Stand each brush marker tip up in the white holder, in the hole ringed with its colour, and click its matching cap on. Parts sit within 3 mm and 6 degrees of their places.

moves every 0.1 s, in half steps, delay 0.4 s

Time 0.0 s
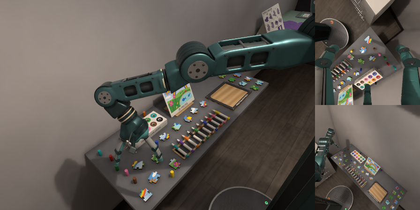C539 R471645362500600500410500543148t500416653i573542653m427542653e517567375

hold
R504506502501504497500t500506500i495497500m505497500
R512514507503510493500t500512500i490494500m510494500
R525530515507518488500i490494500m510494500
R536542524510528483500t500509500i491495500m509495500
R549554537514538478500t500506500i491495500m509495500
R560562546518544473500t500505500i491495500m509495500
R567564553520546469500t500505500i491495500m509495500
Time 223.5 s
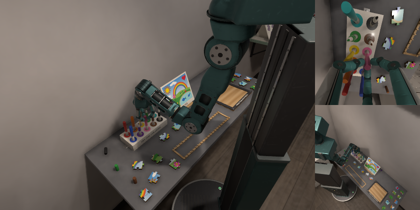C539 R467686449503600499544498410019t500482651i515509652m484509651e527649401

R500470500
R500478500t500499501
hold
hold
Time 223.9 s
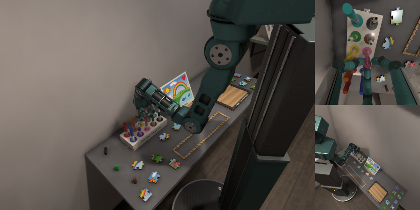C539 R467684449503600499544498410024t500480652i518510652m483510652e526649401

hold
R499490494
R498480482
R496480458
R492490434500500502500
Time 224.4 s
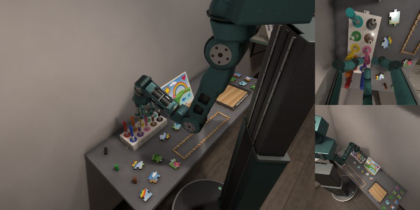C539 R467681449503600499544498410025t500479653i518510652m482510652e525649402

R482502412
R473512400
R464520398
R458526399
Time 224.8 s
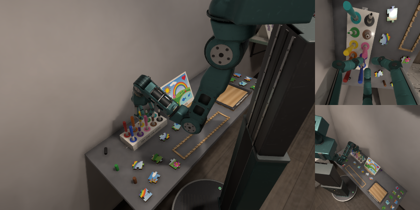C539 R466678441502600499544498410025t500479653i518510652m482510652e526649399

R451532405
R444534409499500502500
R436538417
R431542422
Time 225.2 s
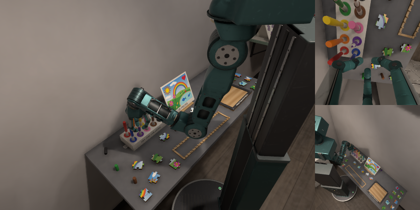C539 R460681420502600500544499410025t500479653i518510652m482510652e526649394

R427548432
R425552440500500502500
R435552456
R449550469
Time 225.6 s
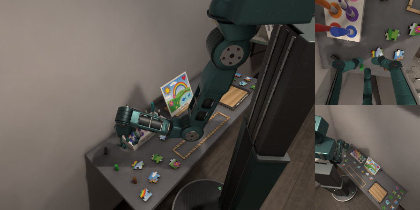C539 R447689402502600500544499410025t500479653i518510652m482510652e518647390

R469544485
R486532495
R498518500
hold
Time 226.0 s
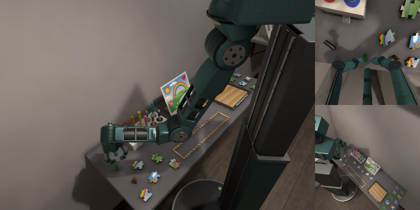C539 R433700392501600500544500410025t500479653i518510652m482510652e506643385

hold
hold
hold
R502508500500498502500
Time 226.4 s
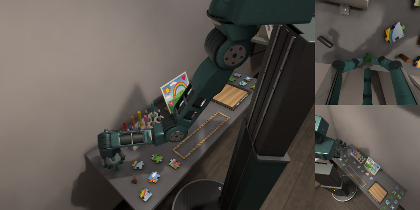C539 R432705392501600500544500410025t500479653i518510652m482510652e504642385

R504518499
R504526499500500502500
R500528500
R500528500
R500522498
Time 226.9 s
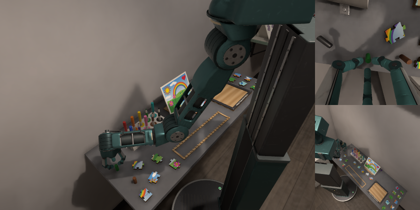C539 R432707392500600500545500410025t500479653i518510652m482510652e505642385

R500514500
hold
R500500500
Rt500503500i498499500m502499500
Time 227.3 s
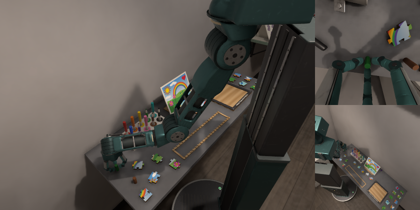C539 R432712392500600500544500410025t500479653i518510652m482510652e504642385

Rt500505500i496498500m504498500
Rt500505500
Rt500505500i496497500m504498500
Rt500505500i496497500m504498500
Rt500505500i496497500m504498500
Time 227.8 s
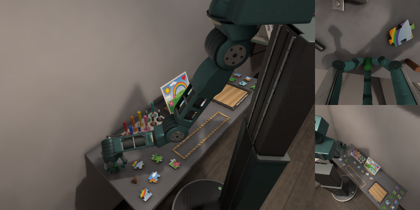C539 R432713392499600500544501410023t500480653i517510652m483510652e504642385

Rt500503498i496498498m504498498
Rt500509495i488493493m512493493
Rt500515491i481489487m519489487
Rt500516491i480489487m520489487
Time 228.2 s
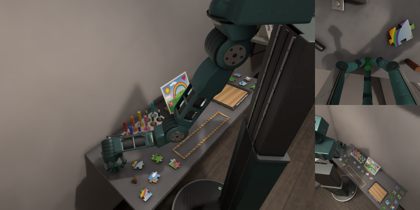C539 R432713392499600500544501410014t500485653i513508653m486508653e504642385

hold
hold
R500486500t500514492
R502470501
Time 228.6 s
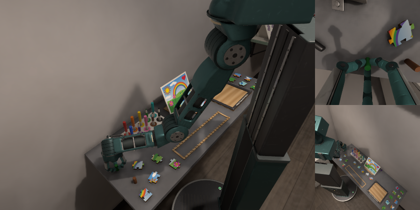C539 R432713392499600500544501410011t500487652i512507652m488507652e504642385

R513452511
R528438522
R542428537
R552422551
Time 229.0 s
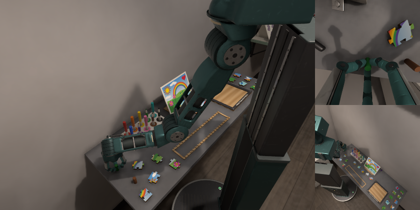C539 R432711392499600500544501410011t500487652i512507652m488507652e505642385

R557424562
R557428570500500498500
R554436577
R552440584
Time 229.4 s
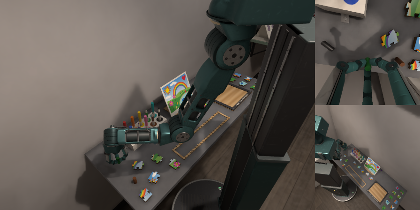C539 R438698397499600500544501410011t500487651i512507652m488507652e514646388

R551446588500500498500
R548452593
R543458598
R538464602
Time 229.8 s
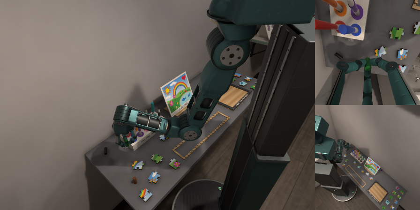C539 R450683412499600500544500410011t500488651i512507652m488507652e521648393

R533472605
R529480608
R526490611500500500500
R521500608
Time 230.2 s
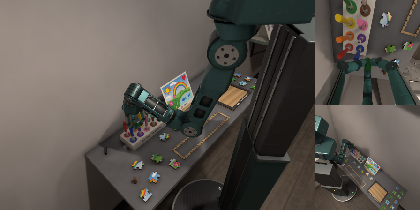C539 R460673432499600499544499410011t500488651i512507652m488507652e522648399

R514512596t500513493i480490487m520489487
R507524577
R503530545500500500500
R500530518
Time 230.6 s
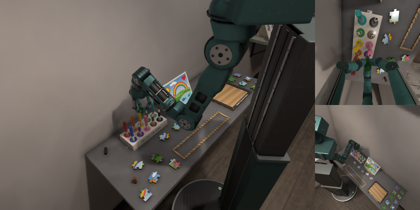C539 R466670454500600498544499410011t500488651i512507652m488507652e519646408

R499518502
hold
Ri480490487m520489487
Ri480490487m520489487
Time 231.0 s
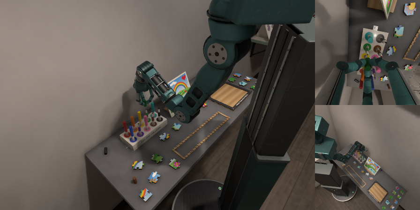C539 R467675468500600498544498410011t500487651i512507652m488507652e519645413

R500502500i480490487m520489487
Ri480490487m520489487
Ri480490487m520489487
Ri480490487m520489487
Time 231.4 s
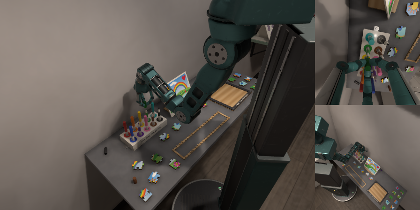C539 R467676468500600498544498410011t500487651i512507652m488507652e519645412

Rt500516492i477488484m523488484
R502508500500500498500t500520489i472486479m528485479
R504516501497500497500t500521488i471485478m529484478
R502522501i471485478m529484478
R500522500i471485478m529484478
R500524500i471485478m529484478
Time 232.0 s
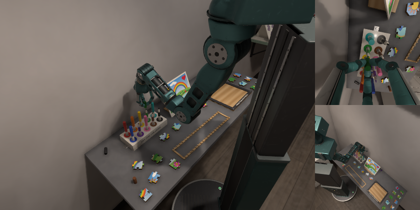C539 R467677468500600498544498410010t500487652i512507652m488507652e520645412

R500524500i471485478m529485478
R500524500i471485478m529485478
R500522500i471485478m529485478
R500522500t500520488i471485478m529485478
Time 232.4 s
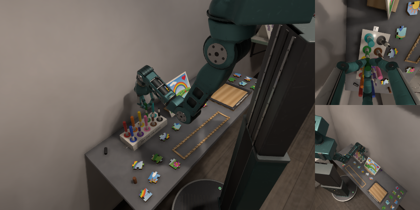C539 R467681468501600497544496410010t500488651i512507652m488507652e520646412

R500520500i471485478m529485478
Ri471485478m529485478
Ri471485478m529485478
R501502498i471486478m529485478
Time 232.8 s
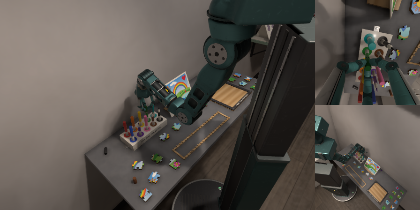C539 R467686468501600497544497410010t500488651i512507652m488507652e521646411

R501496498i471486478m529485478
R500492500i471486478m529485478
R500490500i471486478m529485478
Ri471486478m529485478
